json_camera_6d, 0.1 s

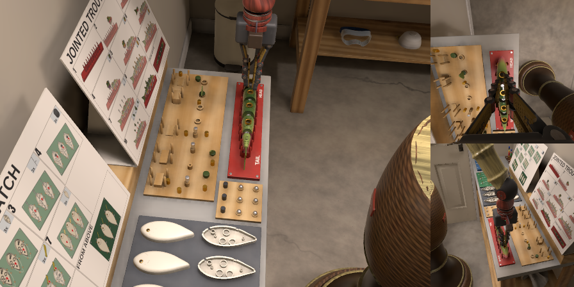R 91 -164 1149, -2 67 74, 100 8 -5, 8. Base. Camera 852, 2 -65 -76
{"arm": {"position": [0.091, -0.164, 1.149], "rotation": [0.098, -0.739, 0.667, 0.995, 0.084, -0.052], "gripper": 0.008}, "base": [0.000, 0.000, 0.000]}

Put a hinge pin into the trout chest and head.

{"arm": {"position": [0.090, -0.163, 1.150], "rotation": [0.098, -0.739, 0.666, 0.995, 0.087, -0.050], "gripper": 0.023}, "base": [0.000, 0.000, 0.000]}
